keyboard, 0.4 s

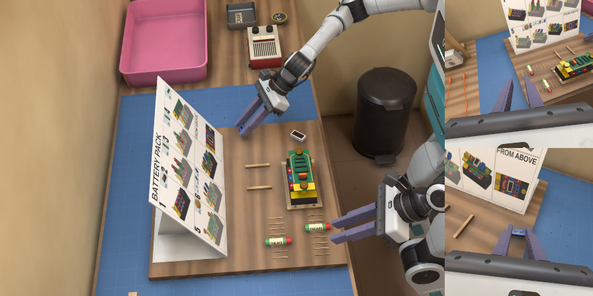R -51 1219 1155, -66 72 -21, -30 0 95, 33. L 162 1072 682, -73 67 15, 20 0 98, 30. Base. Camera 1266, -7 75 66, 100 9 0

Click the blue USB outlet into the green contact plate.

R> d20 r39 s26 q10 x10
